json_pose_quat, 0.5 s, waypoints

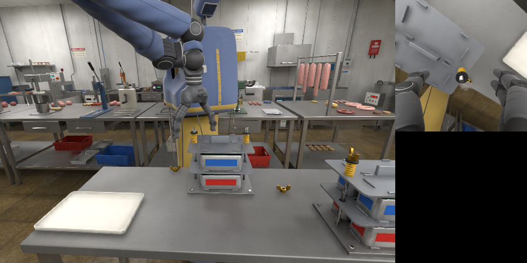R 503 -188 242, -1 -1 -100, 17 -99 0, 142, tips 0 -83 178, 15 81 178, -15 81 179. Base. Camera 1241 -381 485, -92 25 -31, 27 96 -2
{"arm": {"position": [0.503, -0.188, 0.242], "rotation": [0.002, 0.996, 0.084, -0.005], "gripper": 0.142, "thumb": [0.000, -0.083, 0.178], "index": [0.015, 0.081, 0.178], "middle": [-0.015, 0.081, 0.179]}, "base": [0.000, 0.000, 0.000]}

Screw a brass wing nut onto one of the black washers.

{"arm": {"position": [0.566, -0.129, 0.279], "rotation": [0.005, 0.996, -0.086, -0.006], "gripper": 0.109, "thumb": [0.000, -0.069, 0.177], "index": [0.015, 0.060, 0.178], "middle": [-0.015, 0.060, 0.178]}}
